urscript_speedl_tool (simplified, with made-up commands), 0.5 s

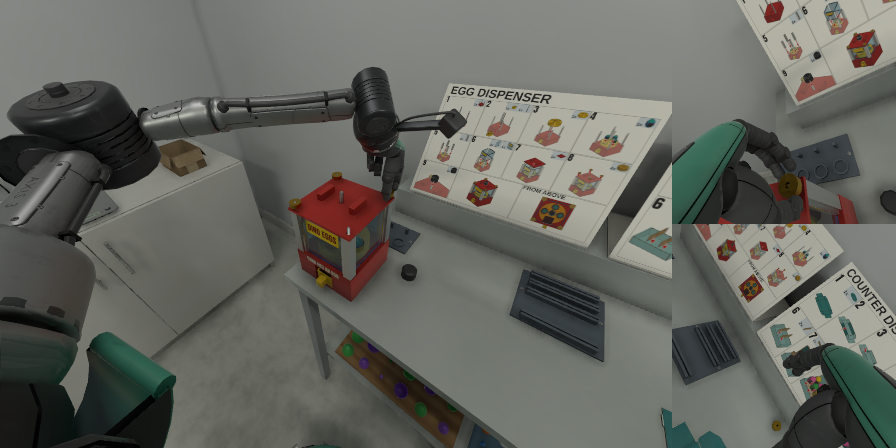R 569 221 97, -1 100 -1, 16 1 99, 96, tips 15 -12 123, 24 106 124, 6 106 126, -10 41 66, -22 39 60. L 97 280 432, 1 100 1, -36 1 -93, 24, tips 15 -27 124, 24 -66 125, 7 -66 126, -10 -41 65, -21 -39 59. Base. Head 25 34. Camera 1308, -3 65 76, 100 5 0

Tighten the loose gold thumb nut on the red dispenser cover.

right: speedl(in_tool([0.000, 0.000, 0.000, 0.00, 0.00, 0.00]), a=5)
right: rq_move(1)
right: set_thumb([0.000, 0.000, 0.000])
right: set_index([0.000, 0.000, 0.000])
right: set_middle([0.000, 0.000, 0.000])
right: set_ring([0.000, 0.000, 0.000])
right: set_little([0.000, 0.000, 0.000])
left: speedl(in_tool([0.000, 0.001, 0.000, 0.01, 0.00, -0.61]), a=5)
left: rq_move(245)
left: set_thumb([0.005, -0.024, -0.007])
left: set_index([-0.002, 0.009, -0.004])
left: set_middle([-0.002, 0.010, -0.005])
left: set_ring([0.000, 0.000, -0.006])
left: set_little([0.000, 0.000, -0.004])
set_base([0.000, 0.000, 0.000])
set_head([0.00, 0.00])
